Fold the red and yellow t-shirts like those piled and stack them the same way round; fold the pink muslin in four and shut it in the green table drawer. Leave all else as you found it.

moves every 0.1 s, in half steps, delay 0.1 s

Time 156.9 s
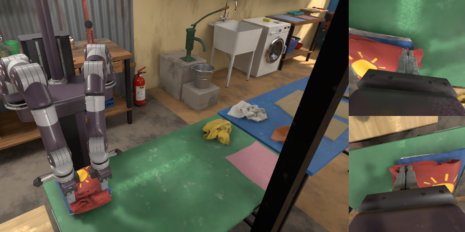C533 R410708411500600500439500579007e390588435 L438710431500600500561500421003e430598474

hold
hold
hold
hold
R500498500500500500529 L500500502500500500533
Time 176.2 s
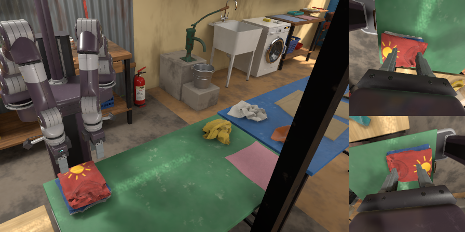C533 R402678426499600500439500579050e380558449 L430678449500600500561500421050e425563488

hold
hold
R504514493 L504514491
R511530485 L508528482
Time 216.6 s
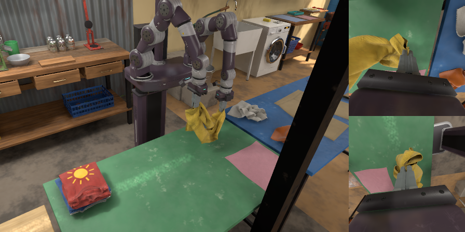C533 R535658524500600501440500580005e498549550 L582689568501600499591500542003e569566586

R484492504 L509432502502470501500
R484492502 L507432502502468500500
R486492501 L506432501500468500500
R486492503 L506434501500466502500
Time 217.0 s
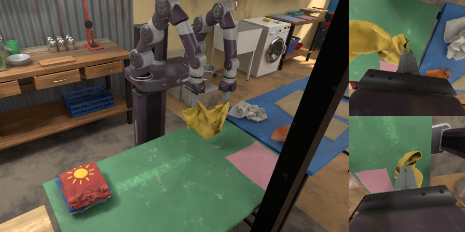C533 R532657524500600501440500580005e496548551 L584674568501600499579500562003e565556594

R484492504 L505436503500466502500
R484492504 L505440503500470500500
R486494503 L505446503500474500500
R490494502 L502460501500480500500
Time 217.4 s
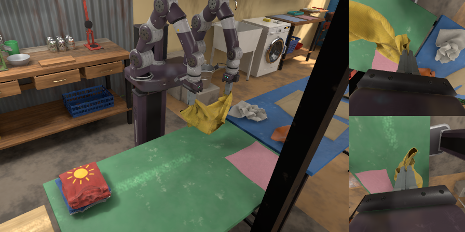C533 R529656524500600501440500580005e493546552 L585660568500600499562500578003e559548603

R494496501 L502472501500486500500
R496498501 L500486502500492500500
hold
L498498500
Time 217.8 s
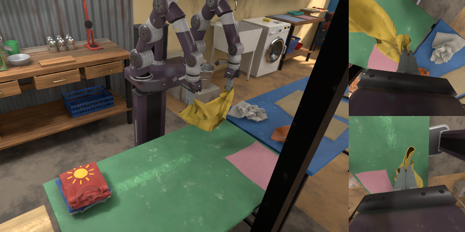C533 R528655524500600501440500580005e492546552 L586656568500600499555500584003e557546606

hold
hold
hold
R499498502
hold
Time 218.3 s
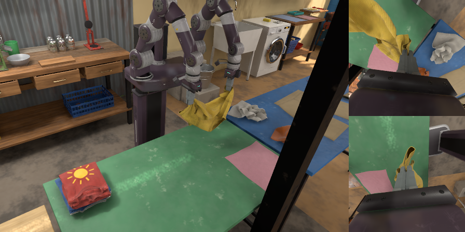C533 R528655524500600501440500580005e492546552 L586656568500600499555500584003e557546606

hold
R499498502
hold
R499496502 L499496502
R499488502e500490500 L499488502e501490498
R498476500e502478500 L498476500e501478498
R498466500e502466500 L498466500e501468498
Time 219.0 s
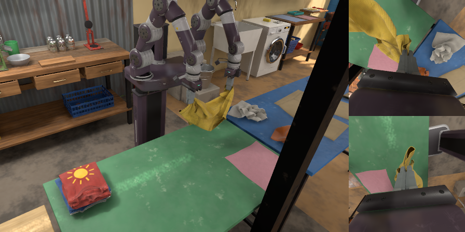C533 R528653524500600501440500580005e492545552 L586654568500600499555500584003e557545606

R499456502e500460500 L499456502e500460500
R499448502e495454505 L499446502e497456505
R499448502e497456503 L499448502e497458503
R498456500e500458500 L498456500e500460498
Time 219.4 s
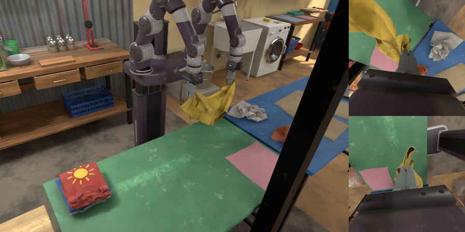C533 R528643524500600500440500580005e491536553 L586643568501600499555500584003e557536607

R498460500e502460500 L498460500e501460498
R498460500e500460500 L498458500e501460498
R499458502e499460502 L499458502e500460500
R499460502e500460500 L499460502e500464500
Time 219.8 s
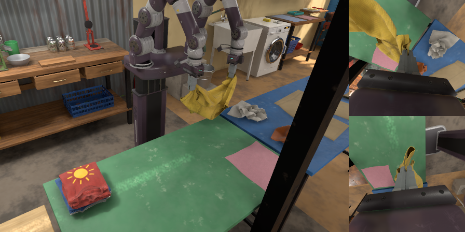C533 R528634524500600501440500580005e491527553 L586634568500600500555500584003e557527607

R499460502e502460500 L497460503e500462498
R496460501e502460500 L497460503e501460498
R498458500e500460500 L499458502e501460498
R498460500e500460500 L498460500e501462498
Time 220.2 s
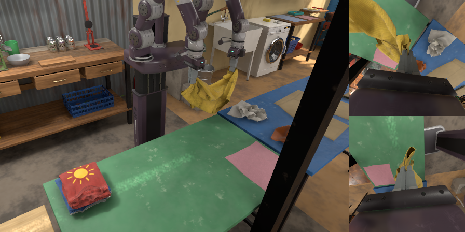C533 R528625524500600501440500580005e491518553 L586626568500600499555500584003e556518607

R499460502e502460500 L498462500e501464498
R499458502e500458500 L499456502e500460500
R499458502e502460500 L499456502e502458500
R499466502e505462497 L499466502e504464493
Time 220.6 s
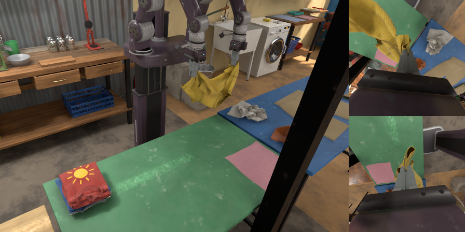C533 R528616524500600501440500580005e491509553 L586617568501600499555500584003e557509607

R498478500e507472494 L498480500e506474490
L498490500
hold
R497496503
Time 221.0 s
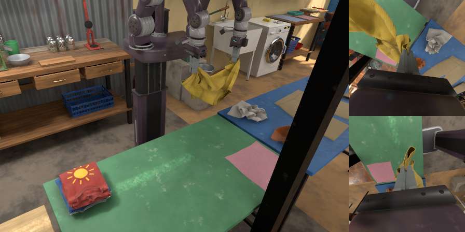C533 R528613524500600501440499580005e493503552 L586613568500600500555500584003e557503606

hold
hold
hold
hold
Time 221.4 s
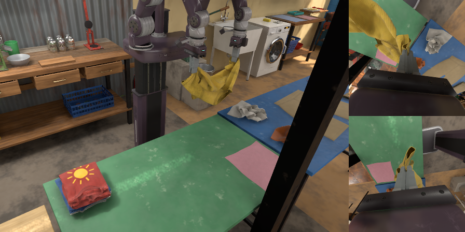C533 R528613524500600501440500580005e492503552 L586613568500600499555500584003e557503606

hold
hold
hold
hold
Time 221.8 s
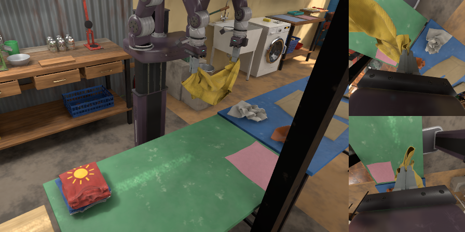C533 R528613524500600501440500580005e492503552 L586613568500600499555500584003e557503606

hold
hold
hold
hold
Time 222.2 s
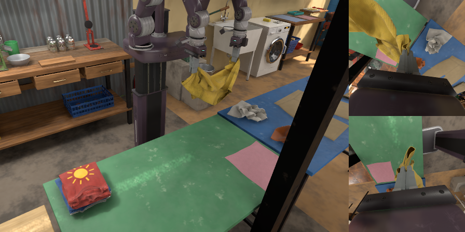C533 R528613524500600501440500580005e492503552 L586613568500600499555500584003e557503606

hold
B500499500
B500492500
B500482500
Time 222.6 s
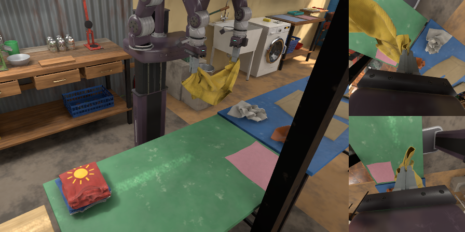C533 R528613524500600501440500580005e492503552 L585613568500600499555500584003e557503606

B500471500
B500462500
B500453501
B500446501
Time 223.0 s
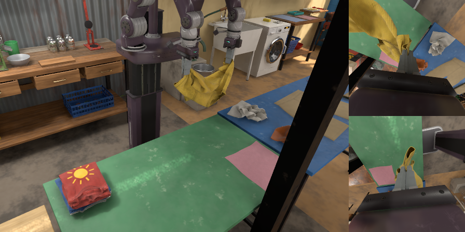C533 R517613516500600501440500580005e482503545 L574613560500600499555500584003e547503599

B499441500
B499437500
B500435500
B500435500
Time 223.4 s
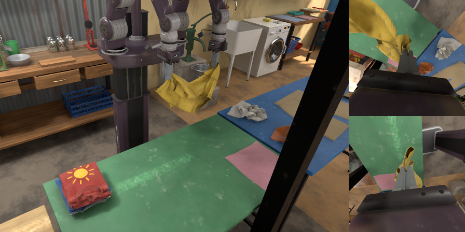C533 R496613500500600501440500580005e462503530 L553613544500600499555500584003e527503584

B500437501
B500440501
B500446500
B500453500
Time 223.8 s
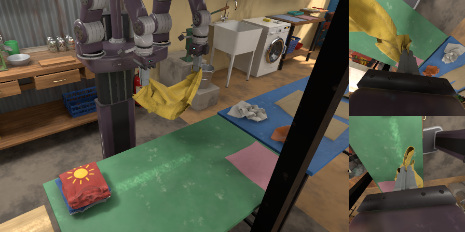C533 R473613483500600501440500580005e440503513 L530613527501600500555500584003e505503567

R504498507498500500500 B500461500
B500471500
B500481500
B500491500
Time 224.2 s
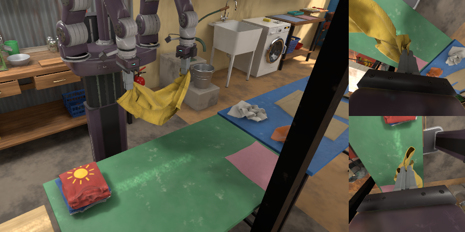C533 R460613473501600500440500580005e426503502 L517613517501600500555500584003e491503556

hold
hold
hold
hold
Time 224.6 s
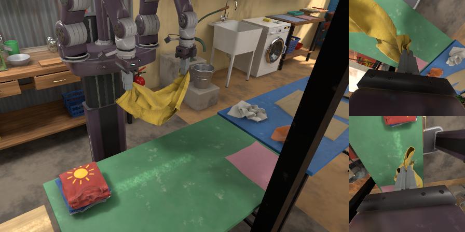C533 R461613473500600500440500580005e424503501 L518613517500600499554500584003e489503555

hold
hold
hold
hold
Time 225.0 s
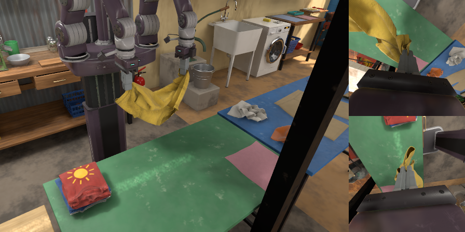C533 R460613473500600500440500580005e424503501 L517613517501600500555500584003e489503555

hold
hold
hold
hold
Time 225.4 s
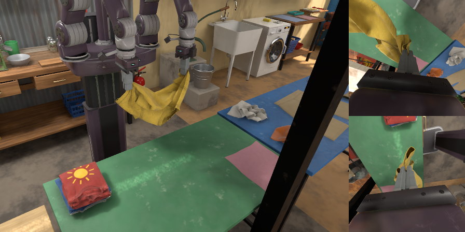C533 R460613473500600500440500580005e424503501 L517613517500600499555500584003e489503555

R490496500 L494496501500498500500
R481494498 L491494504500496500500
R472492496 L485492508500492500500
R464490496 L482490511500490500500
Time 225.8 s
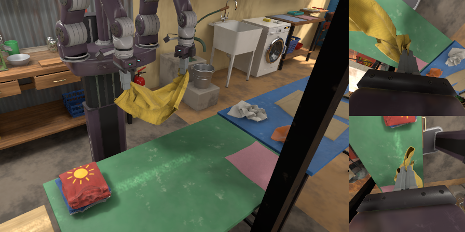C533 R458612473500600500440500580005e423503501 L516612518500600500553500585003e488503555

R460488497 L480488509500490500500
R460488495 L480488509500490500500
R462488495 L481488509500492502500
R464488494 L481488509500492502500
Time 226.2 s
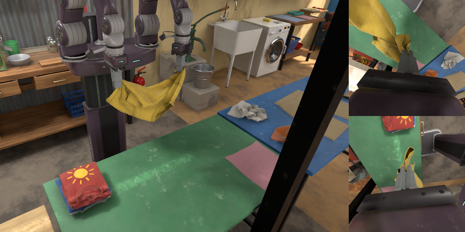C533 R450610471501600500440500580005e417500502 L512610519501600500546500589003e485501558

R462490497 L481490509500490500500
R464490496 L481490509500490500500
R470490497 L483492508500492500500
R479492499 L489492507500494500500
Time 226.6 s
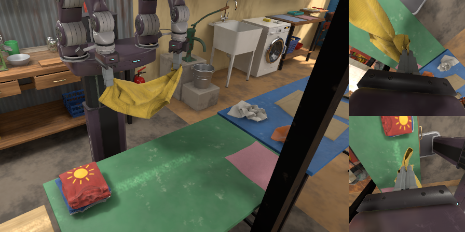C533 R442608470501600500440500580005e412499504 L509608521500600500540500592003e482500561

R488496501
L499498502
hold
hold
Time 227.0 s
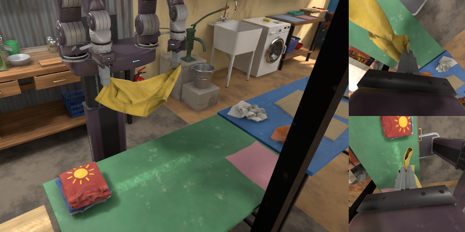C533 R440607470500600500440500580005e410498504 L508607521500600500539500592003e481500562

hold
hold
hold
hold
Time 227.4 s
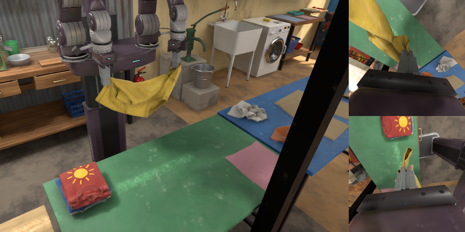C533 R440607470500600500440500580005e410498504 L508607521500600500539500592003e481500562

hold
hold
hold
hold
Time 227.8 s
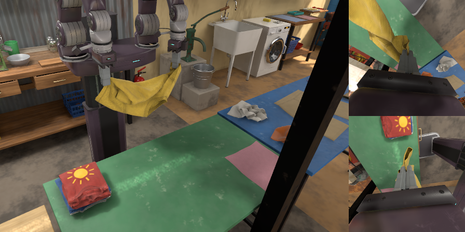C533 R440607470500600500440500580005e410498504 L508607521500600500539500592003e481500562

hold
hold
hold
R496502499 L499502502
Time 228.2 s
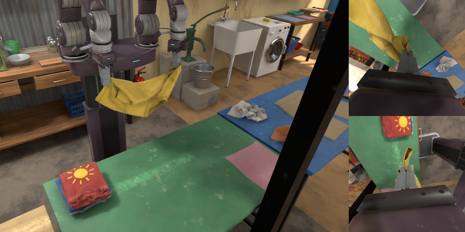C533 R440607470500600500440500580005e410498504 L508607521500600500539500592003e481500562

R493506496500498500500 L498506500
R493506496 L500506500
R493506496 L500506500
R493506496498498500500 L498506500
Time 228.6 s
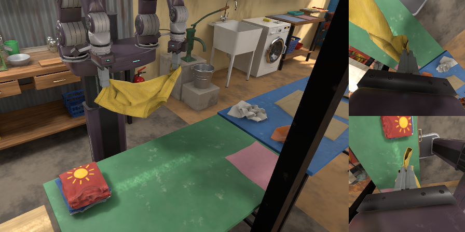C533 R439609469500600500439500579005e411499503 L508609521500600500539500592003e482500561

R493506496 L498506500
R493506498 L498506500
R493506498500498500500 L500506500
R493504496 L500506500
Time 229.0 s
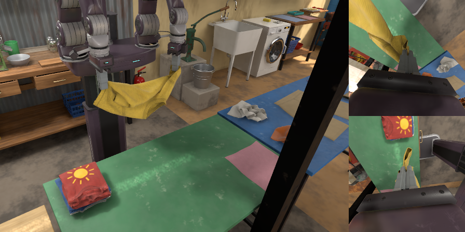C533 R438611467500600500438500579005e411499502 L508611520500600500539500592003e483501560

R493504496 L498506500
R493506496 L498504500
R493506496500498500500 L498504500
R493506496 L500506500
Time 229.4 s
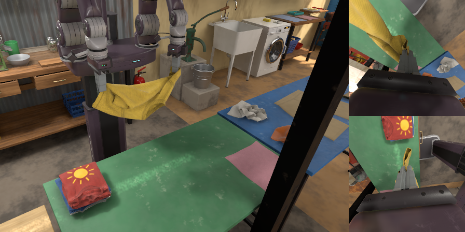C533 R437612466500600500437500578005e412500500 L508612520500600500539500592003e483501558

R493506498 L500506502
R493506498498498500500 L499506502
R493506496 L498506500
R493506496500498500500 L500506500
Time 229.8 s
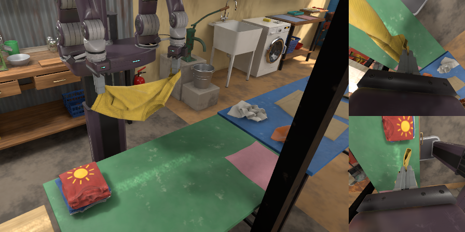C533 R435614465500600500436500577005e412500498 L508614520500600500539500592003e484502557

R493506496 L500506500
R493506496 L498506500
R493506498500498500500 L498506500
R493504498 L499506502
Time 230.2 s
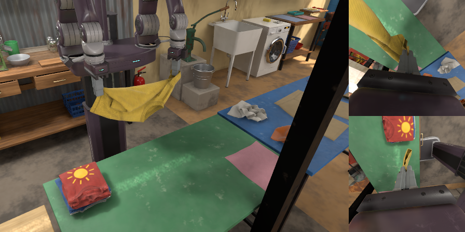C533 R434616463500600500436500577005e413501496 L508616519500600500539500592003e485503556

R493504496 L499506502
R493506496498498500500 L500506500
R493506496 L500506500
R493506498 L499506502
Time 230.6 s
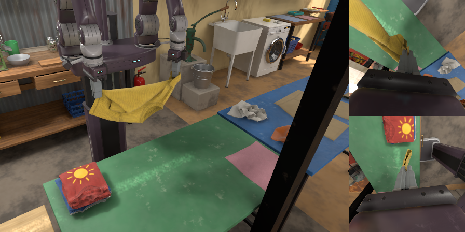C533 R433617462500600500435500576005e413502494 L508617519500600500539500592003e486504554

R493506498500498500500 L499506502
R491506496 L498506500
R491506496 L498504500
R493506498500498500500 L500504500
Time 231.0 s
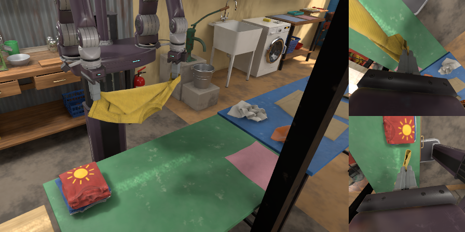C533 R432619460500600500434500575005e413503493 L508619519500600500539500592003e487504553

R493506498 L500506502
R493506496 L500506502
R493506496498498500500 L499506502
R493504498 L498506500
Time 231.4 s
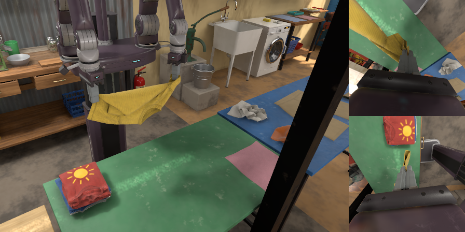C533 R430621459500600500433500574005e413504490 L508621518500600500539500592003e487505552

R493504498 L498506500
R493506496500498500500 L500506500
R493506496 L500506500
R493506496500498500500 L500506502
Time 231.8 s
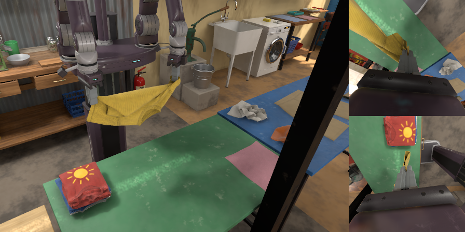C533 R429622458500600500432500574005e413505489 L508623518500600500539500592003e488506550

R493506496 L500506502
R493506498 L499506502
R493506498498498500500 L498506500
R493506496 L500506500
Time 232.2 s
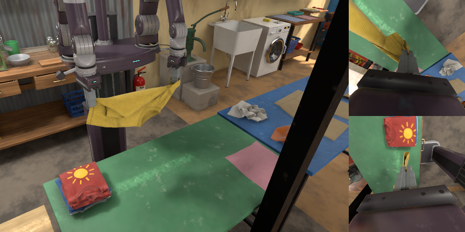C533 R428624457500600500432500573005e413506487 L508624518500600500539500592003e489507549

R493506496500498500500 L500506502
R493506496500498500500 L500506502
R493506496 L500504502
R493504496 L500504502
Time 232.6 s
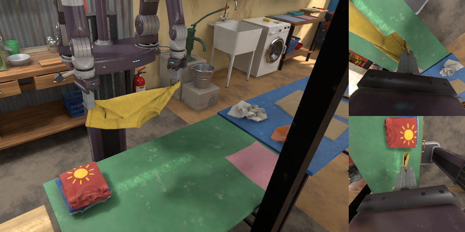C533 R427626455500600500431500572005e413507485 L508626517500600500539500592003e490508548

R493504498498498500500 L499506502
R493506498 L498508500
R493506496500498500500 L500506500
R492506494500498500500 L500506502
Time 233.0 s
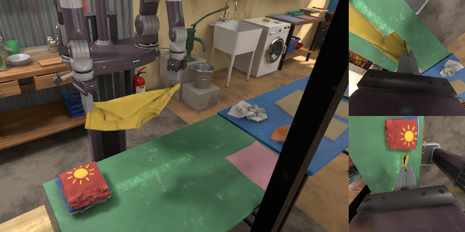C533 R426628454500600500430500571005e413508483 L508628517500600500539500592003e490509546

R493506496 L500506502
R493506496498498500500 L500506502
R491504496 L500506502
R491504496500498500500 L502506501
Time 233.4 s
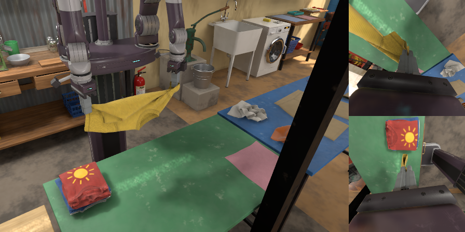C533 R424629452500600500429500571005e413509481 L508629517500600500539500592003e491510545

R493506496 L502506500
R493506496499498502500 L500506500500498500500
R493506496 L500506502
R493506496498498500500 L502504501
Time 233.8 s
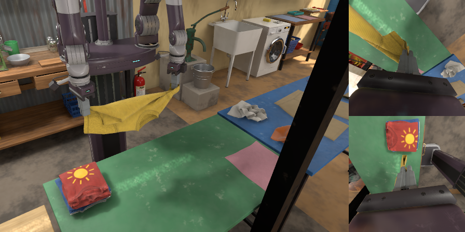C533 R423631451500600500428500570005e412511479 L508631516500600500539500592003e492511544

R491506496 L502504501
R491506496500498500500 L501506504
R493506496 L501508504
R493506496 L500506502
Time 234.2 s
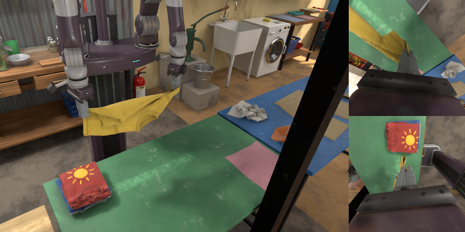C533 R422633450500600500428500569005e412512477 L508633516500600500539500592003e492512543

R501496504 L500496502
R501490506 L501492504
R499494504
hold
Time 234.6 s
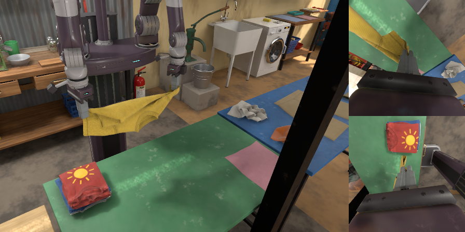C533 R422633450500600500428500569005e412512477 L508633516500600500539500592003e492512543

hold
hold
hold
hold
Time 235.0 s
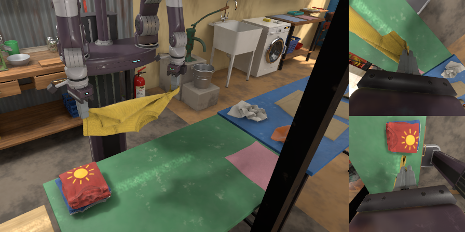C533 R422633450500600500428500569005e412512477 L508633516500600500539500592003e492512543

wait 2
R497496503499498502500 B506504500
B517511500
B530518500
B540524500
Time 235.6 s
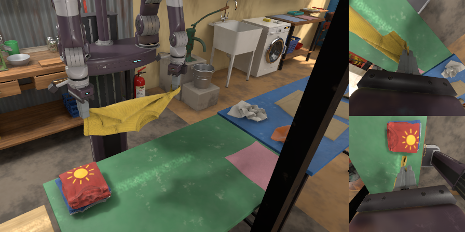C533 R424632449501600500427501569005e416512476 L510632515500600500539500592003e496512541

R513502493 B544527501
B542526501
L499498504 B536522500
B525515500
